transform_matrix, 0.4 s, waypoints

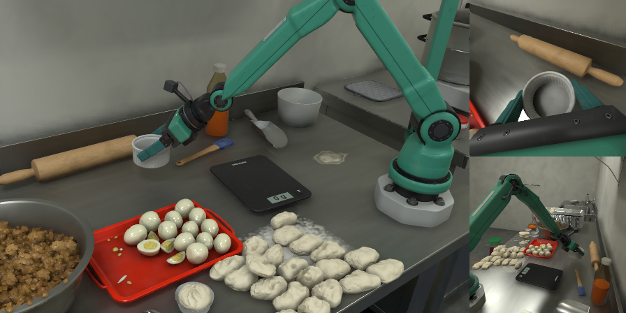R 631 29 87, 76 3 -65, 4 -100 0, 88. Camera 325 1003 619, 9 -87 -48, -99 -14 7
matrix: 0.648 0.044 0.761 0.631 0.028 -0.999 0.034 0.029 0.761 -0.001 -0.648 0.087; gripper: 0.088

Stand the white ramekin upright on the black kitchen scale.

matrix: 0.674 0.020 0.738 0.530 0.016 -1.000 0.013 0.010 0.738 0.003 -0.674 0.113; gripper: 0.083
